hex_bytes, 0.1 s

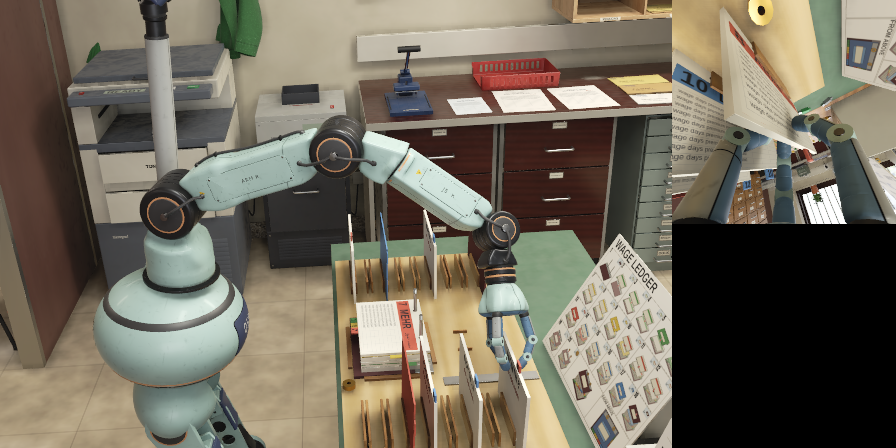R 278 913 1248, 2 82 -57, 51 -50 -70, 14, tips 0 -9 147, 16 9 147, -15 9 146. Base. Camera 1058, -2 44 90, 100 5 0

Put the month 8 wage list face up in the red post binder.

800800800800800800F268007FB7E37A97D67D68317DD7E0800800800
